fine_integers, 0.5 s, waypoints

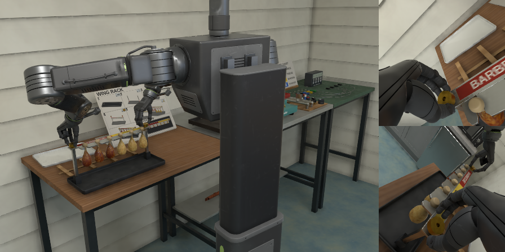R 549 27 1040, 0 0 -100, -31 95 0, 37, tips 12 15 104, 20 64 105, 6 63 106, -8 34 55, -18 33 48. L 498 365 1038, 0 0 -100, -96 -27 0, 18, tips 13 -23 105, 21 -52 105, 5 -54 106, -8 -36 47, -18 -35 43. Base. Camera -832 701 1534, 79 -52 -32, -56 -83 -2
54900,2664,104031,-4865,30996,49,3651,1200,1454,10433,1989,6382,10518,588,6347,10573,-823,3371,5481,-1840,3301,4794,49814,36514,103780,-25002,18976,68,1787,1279,-2290,10452,2095,-5226,10499,468,-5447,10598,-816,-3585,4716,-1815,-3463,4287,0,0,0

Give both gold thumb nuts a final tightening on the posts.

52049,6991,106521,-3565,31176,3,3672,1174,1449,10456,1967,6395,10517,591,6335,10573,-825,3371,5488,-1778,3299,5041,49809,36550,103801,-25011,18967,70,262,1591,-5271,9171,1807,-3835,10001,467,-3647,9698,-822,-3600,4692,-1787,-3465,4286,7,-5,2
